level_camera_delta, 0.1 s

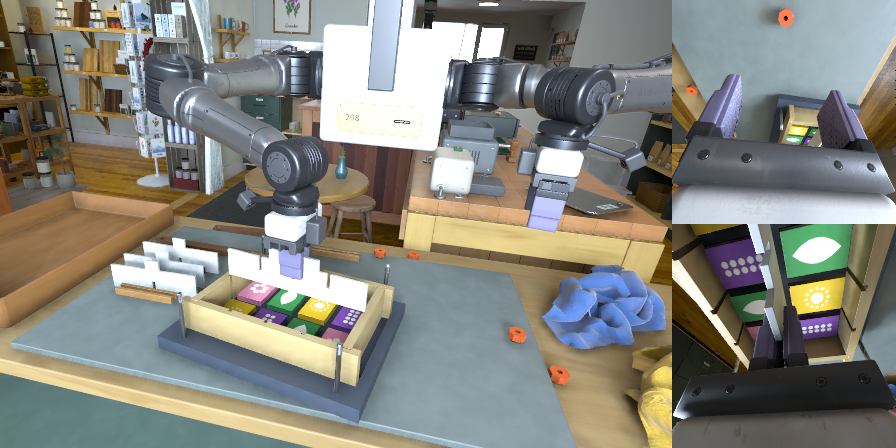R -51 318 560, 0 100 0, 38 0 93, 5. L 328 203 569, 0 100 0, -38 0 -93, 77. Base. Camera 454, 2 39 92, 100 -6 0

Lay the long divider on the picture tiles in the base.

R500505500500500500496 L500500500 B500500500
